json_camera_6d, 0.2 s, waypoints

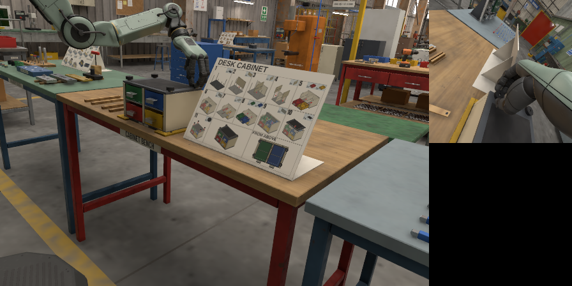R -68 -220 1189, -3 95 31, 66 25 -71, 18, tips 14 39 147, 31 74 149, 7 77 149, -14 52 68. Base. Camera 1233, 6 -94 -34
{"arm": {"position": [-0.068, -0.220, 1.189], "rotation": [0.753, -0.182, 0.632, 0.657, 0.248, -0.712], "gripper": 0.018, "thumb": [0.014, 0.039, 0.147], "index": [0.031, 0.074, 0.149], "middle": [0.007, 0.077, 0.149], "ring": [-0.014, 0.052, 0.068]}, "base": [0.000, 0.000, 0.000]}

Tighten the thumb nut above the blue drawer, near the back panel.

{"arm": {"position": [-0.067, -0.220, 1.187], "rotation": [0.763, -0.176, 0.622, 0.645, 0.249, -0.722], "gripper": 0.019, "thumb": [0.014, 0.039, 0.147], "index": [0.031, 0.075, 0.148], "middle": [0.007, 0.078, 0.149], "ring": [-0.013, 0.051, 0.068]}, "base": [0.000, 0.000, 0.000]}
